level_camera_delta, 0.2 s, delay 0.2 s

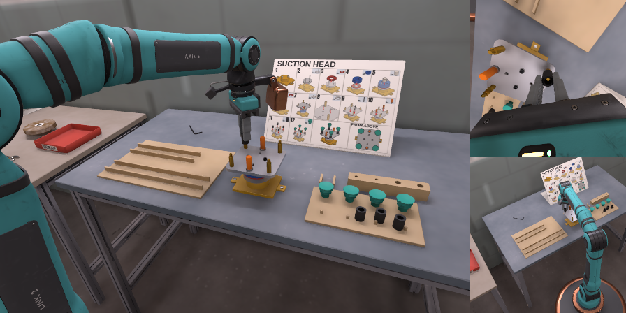R 1 362 736, 0 100 0, -31 0 95, 21. Camera 1315, -4 51 86, 100 8 0

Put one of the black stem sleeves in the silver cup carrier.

R500518499500500500479
